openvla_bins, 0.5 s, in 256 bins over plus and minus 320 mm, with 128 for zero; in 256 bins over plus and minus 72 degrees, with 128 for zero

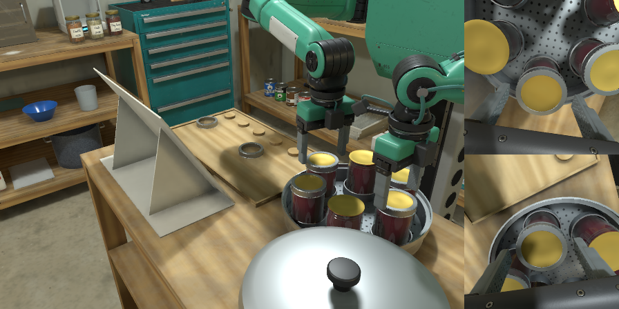R 196 -3 845, 4 87 49, 95 -19 26, 84. L 300 68 704, 6 87 49, 83 -31 46, 84. Base. Camera 1326, -5 -87 -49

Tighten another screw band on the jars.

128 128 127 123 40 78 195 128 128 128 123 40 78 194 128 128 128
